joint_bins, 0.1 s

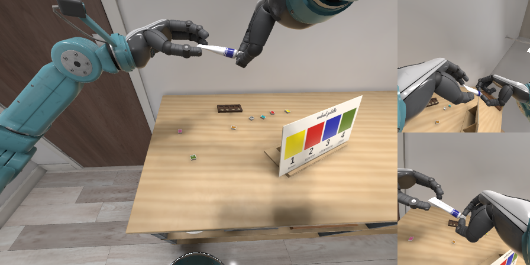R joints 131 33 -73 121 -111 97 -76, 519 -64 1105, 32 30 -90, 94 -23 25, 1, tips 18 35 107, 18 57 108, 6 45 63. L joints 81 43 -44 114 91 -31 70, 533 21 1126, -21 -97 -11, -95 23 -21, 31, tips 15 -23 125, 23 -70 125, 6 -70 126. Torso joints 151. Base. Head 3 47. Camera 221 4 1201, 68 3 -73, 5 -100 0

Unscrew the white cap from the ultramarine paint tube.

128 128 128 128 128 128 128 0 128 128 128 128 128 128 128 128 128 113 114 143 122 147 127 75 82 128 128 128 128 128 128 128 128 128 128 128 128 128 128 128
